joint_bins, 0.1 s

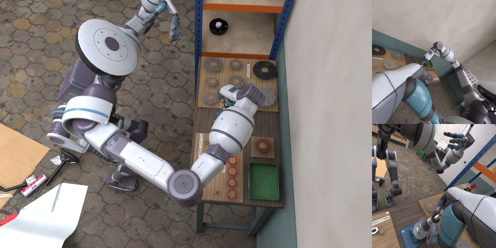R joints 132 32 -87 99 128 -76 -62, 641 35 947, 0 0 -100, -60 80 0, 15, tips 24 33 133, 26 84 135, 8 54 93. L joints 35 55 59 141 141 -87 73, 296 269 1151, -40 -86 -32, -92 35 20, 119, tips 21 14 152, 30 -130 154, 6 -130 154. Torso joints 275. Base. Camera 604 -826 2341, -9 47 -88, 99 14 -2

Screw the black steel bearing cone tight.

128 128 128 128 128 128 128 19 128 128 128 128 128 128 128 128 128 128 128 128 128 128 128 128 255 128 128 128 128 128 128 128 128 128 128 128 128 128
